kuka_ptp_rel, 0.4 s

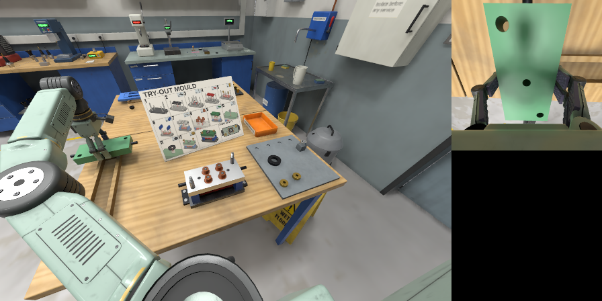R joints -48 101 86 46 85 101 89, 840 288 76, 0 1 -100, -100 -4 0, 90. Torso joints 620. Base. Camera 236 -27 496, 69 -24 -68, -33 -94 0

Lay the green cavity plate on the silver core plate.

PTP_REL {A1 -6.19, A2 5.12, A3 -5.35, A4 16.41, A5 -5.89, A6 4.70, A7 -12.21}
GRIP(78.2)
